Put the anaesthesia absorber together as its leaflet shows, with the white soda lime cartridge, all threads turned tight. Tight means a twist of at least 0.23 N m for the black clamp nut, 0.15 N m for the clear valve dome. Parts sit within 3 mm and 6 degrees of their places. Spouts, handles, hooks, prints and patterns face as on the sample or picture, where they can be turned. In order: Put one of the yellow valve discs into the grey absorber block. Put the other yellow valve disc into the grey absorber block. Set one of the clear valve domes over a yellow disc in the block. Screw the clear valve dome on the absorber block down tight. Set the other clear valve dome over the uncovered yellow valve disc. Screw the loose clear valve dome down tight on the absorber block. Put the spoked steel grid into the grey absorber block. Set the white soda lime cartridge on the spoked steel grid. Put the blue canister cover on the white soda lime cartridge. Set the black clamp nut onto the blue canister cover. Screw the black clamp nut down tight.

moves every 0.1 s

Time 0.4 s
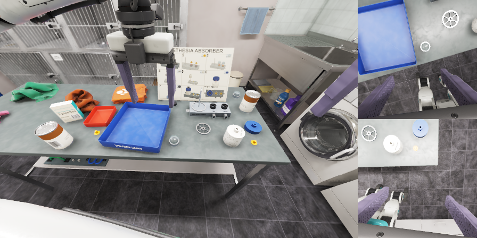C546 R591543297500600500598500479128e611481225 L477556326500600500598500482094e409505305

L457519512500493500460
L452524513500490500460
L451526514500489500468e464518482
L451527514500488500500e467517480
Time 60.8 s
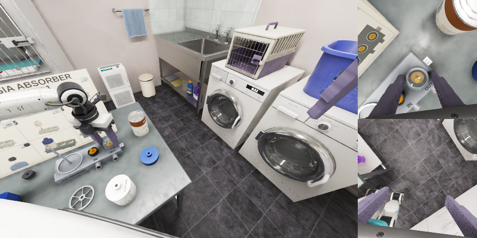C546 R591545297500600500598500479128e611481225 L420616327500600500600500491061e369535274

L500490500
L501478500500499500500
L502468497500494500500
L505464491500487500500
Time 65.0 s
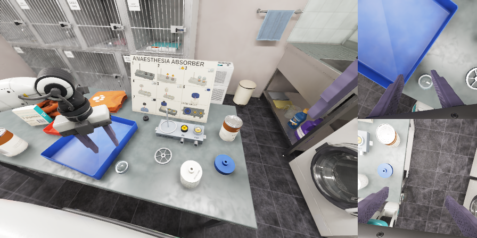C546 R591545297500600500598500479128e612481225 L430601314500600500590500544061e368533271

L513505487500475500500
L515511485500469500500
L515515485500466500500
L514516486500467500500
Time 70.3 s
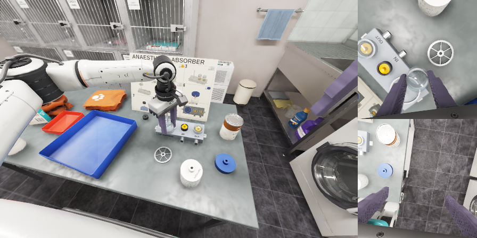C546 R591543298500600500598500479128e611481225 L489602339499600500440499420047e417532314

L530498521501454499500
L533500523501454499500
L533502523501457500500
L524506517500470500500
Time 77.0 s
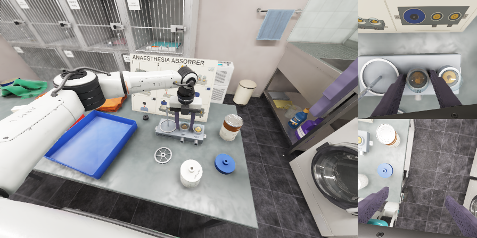C546 R591544297500600500598500479128e611481225 L506615351500600501600500501057e439539317

L500500500500446500500
L501499500500446499500
L500499500500446499500
L499501500500446500500
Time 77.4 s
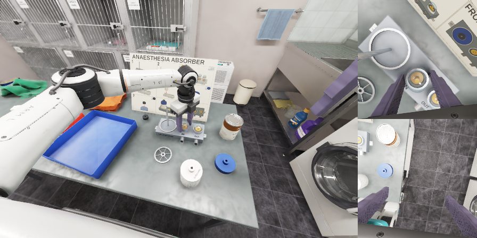C546 R591543298500600500598500479128e611481225 L506614351500600501566499575057e439538317

L500501500500445500500
L501500500500445499500
L500500500500446499500
L499500500500446500500
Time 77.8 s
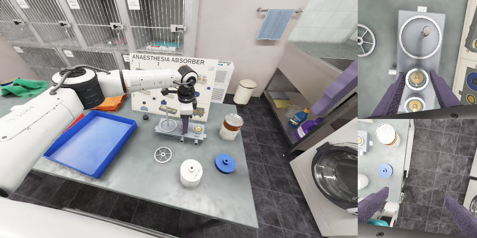C546 R591543297500600500598500479128e611481225 L506614351500600501489499599057e439538317

L500500500500446500500
L501500500500446499500
L500500500500446499500
L500500500500446500500e501496500
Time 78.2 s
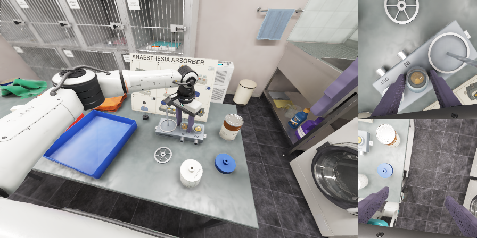C546 R591543297500600500598500479128e611481225 L506614351500600501419500558057e438539317

L500500500500446500500
L500500500500446500500
L500500500500445500500
L500500500500445499500
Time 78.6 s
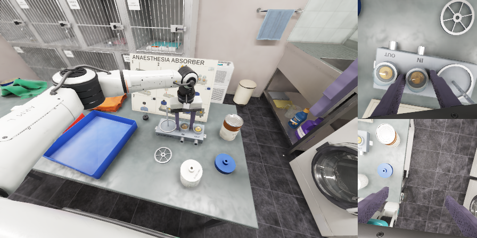C546 R591544297500600500598500479128e611481225 L506614351500600501402500479057e439538317

L500500500500446499500
L500500500499446500500
L500500500499446500500
L500500500500446500500
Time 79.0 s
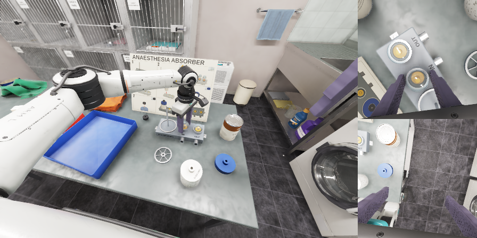C546 R591544297500600500598500479128e611481225 L506614351500600500450500413057e439538317

L500500500500446500500
L500500500500450500500
L500500500500469500500
L500500500500489500500
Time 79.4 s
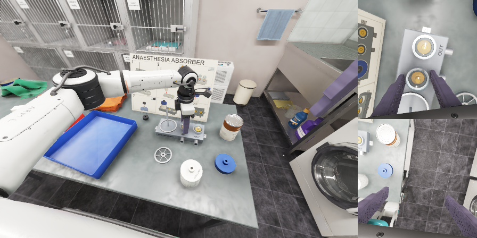C546 R591544297500600500598500479128e611481225 L506614351500600500516500401057e439539317

hold
L500500500500500500484
hold
hold
hold
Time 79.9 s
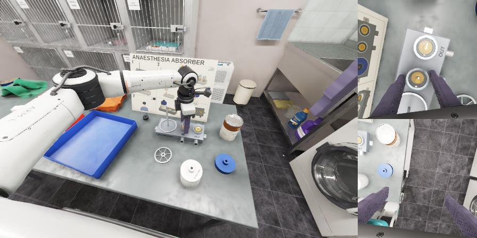C546 R591544297500600500598500479128e611481225 L506614350500600500518500402048e439539317

hold
hold
L500500500500504500500
L500500500500523500493
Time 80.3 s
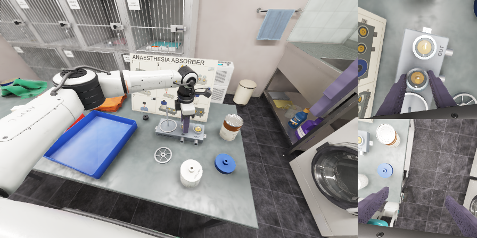C546 R591544297500600500598500479128e611481225 L506614350500600500510500401047e439539317

L500500500500544500504
L500500500500553500500
L500500500500554500500
L500500500500554500500
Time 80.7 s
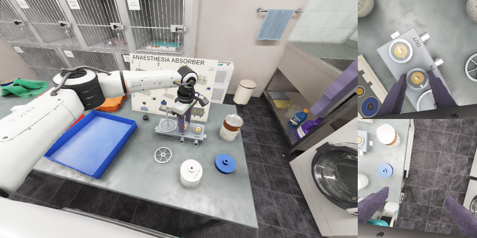C546 R591544297500600500598500479128e611481225 L506614350500600500436500423047e439539317

L500500500500554500500
L500500500501554500500
L500500500501554500500
L500500500500554500500
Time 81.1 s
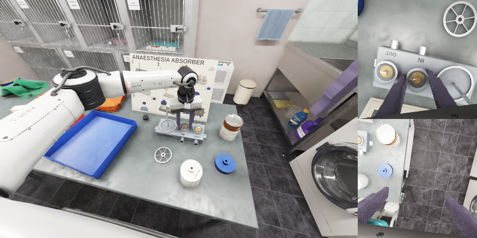C546 R591544297500600500598500479128e611481225 L506614350500600500400500496047e439539317

L500499500500554500500
L499499500501554500500
L499499500501554500500
L499499500500554501500
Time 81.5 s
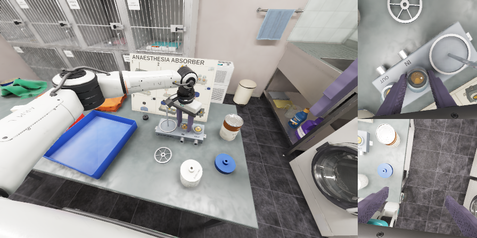C546 R591544297500600500598500479128e611481225 L506614350501600501429500571047e438539317

L499499500500554501500
L499499500500554501500
L499499500500554501500
L499499500501554501500
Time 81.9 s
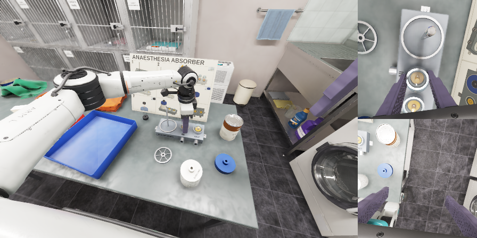C546 R591544297500600500598500479128e611481225 L506614350500600500505500600047e439539317

L499499500501554500500
L499499501501554500500
L499499501501554501500
L499499501501554501500
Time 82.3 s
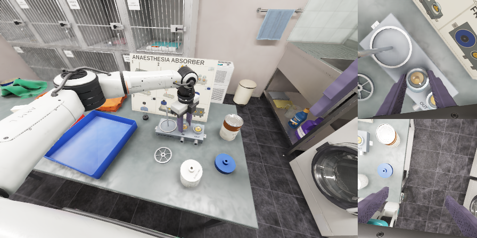C546 R591544297500600500598500479128e611481225 L506615350500600500577500564047e439539317

L499499500501554500500
L499499500500554500500
L500499500500554500500
L500499500501554500500
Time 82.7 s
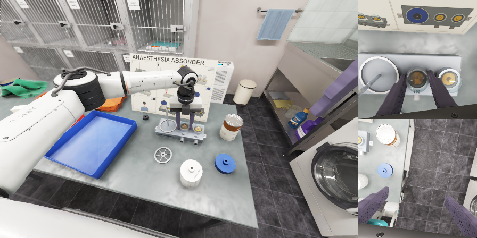C546 R591544297500600500598500479128e611481225 L506615350500600500599500486047e439539317

L499499500501554500500
L499499500500554500500
L499499500500550501500
L500499500500531501500
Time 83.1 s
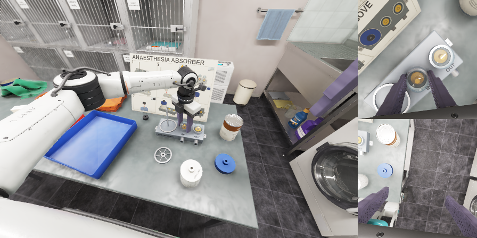C546 R591544297500600500598500479128e611481225 L506615350500600500562500422047e438539317

L499499500500511500500
hold
hold
L499499500500499501510
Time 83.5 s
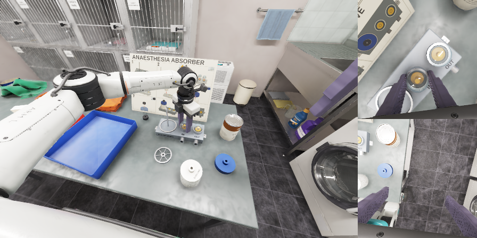C546 R591544297500600500598500479128e611481225 L506615350501600500559500419047e438539317

hold
L499499500500500500500
hold
L500499500
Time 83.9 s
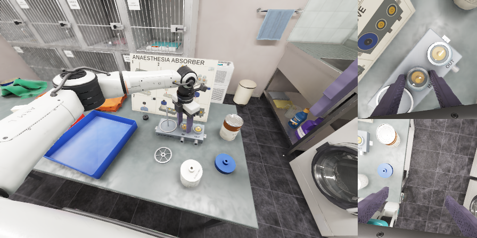C546 R591544297500600500598500479128e611481225 L506614351500600500559500419057e438539317

hold
L501500500500496500500
L500500500500477500500e500497500
L500500500500456500500
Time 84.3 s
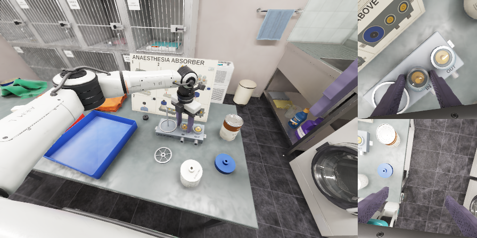C546 R591544297500600500598500479128e611481225 L506614351500600500577500436057e439539317

L501500500500448500500
L500500500500447500500
L500500500500446500500
L500500500500446500500
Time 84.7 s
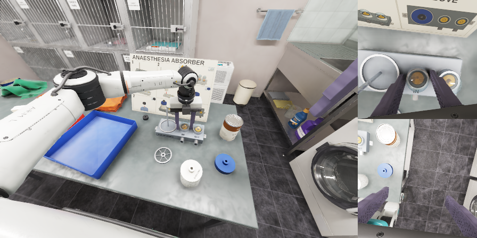C546 R591544297500600500598500479128e611481225 L506615351500600500599500513057e439539317

L500500500500446499500
L500500500500446499500
L500500500500446500500
L500500500500446500500e500497500
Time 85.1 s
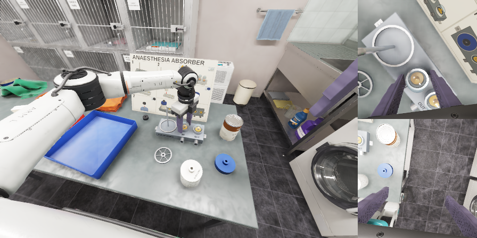C546 R591544297500600500598500479128e611481225 L506614351500600501557500582057e439539317

L500500500500446499500
L500499500500446499500
L500500500499446500500
L500501500499446500500
